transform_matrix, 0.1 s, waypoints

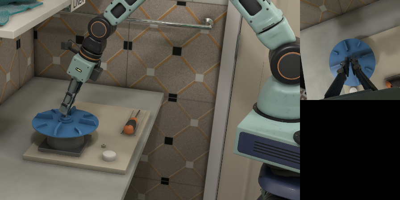R 623 164 147, 37 9 -92, 23 -97 0, 8. Base. Camera -207 1276 752, 41 -83 -38, -88 -47 7
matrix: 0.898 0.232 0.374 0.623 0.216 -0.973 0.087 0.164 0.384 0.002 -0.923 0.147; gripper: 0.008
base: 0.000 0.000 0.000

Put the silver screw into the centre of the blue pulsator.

matrix: 0.903 0.231 0.363 0.623 0.213 -0.973 0.090 0.164 0.374 -0.004 -0.927 0.138; gripper: 0.000
